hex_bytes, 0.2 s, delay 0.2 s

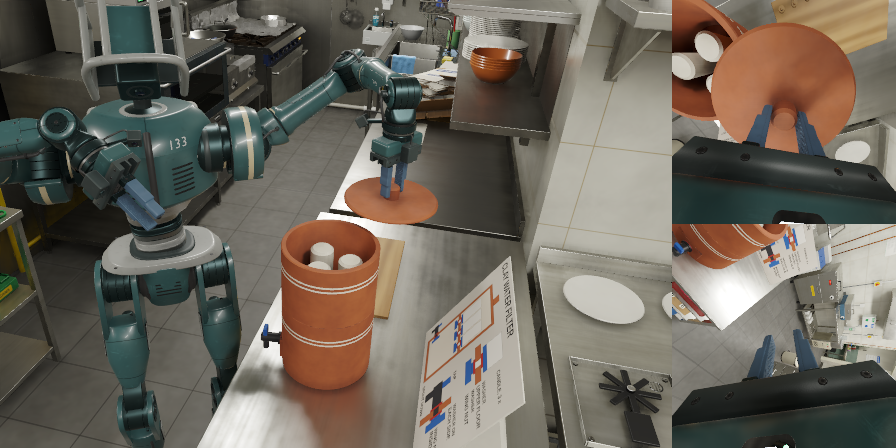R -290 467 788, 73 58 -35, 52 -82 -25, 27. L 143 522 1038, 0 100 1, 72 -1 69, 33. Base. Camera 919, 2 51 86, 100 -4 0

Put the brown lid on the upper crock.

800800800800800800C137FD7FA80A800800800FFF800800800
